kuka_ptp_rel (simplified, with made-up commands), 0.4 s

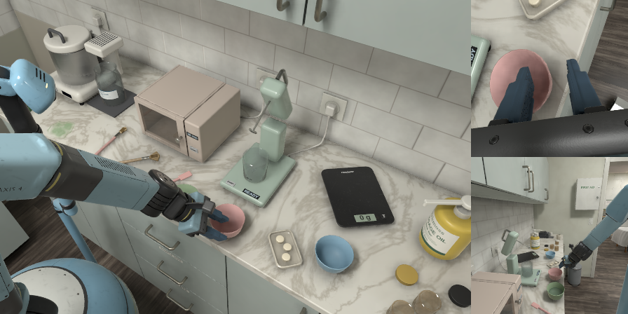R joints -52 5 38 140 93 -26 130, 259 488 92, 40 51 -76, 64 -75 -17, 40. Camera 665 149 927, -49 47 -73, 70 72 0

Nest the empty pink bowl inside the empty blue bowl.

PTP_REL {A1 -1.05, A2 5.05, A3 -0.14, A4 -0.24, A5 -8.37, A6 -3.03, A7 8.03}
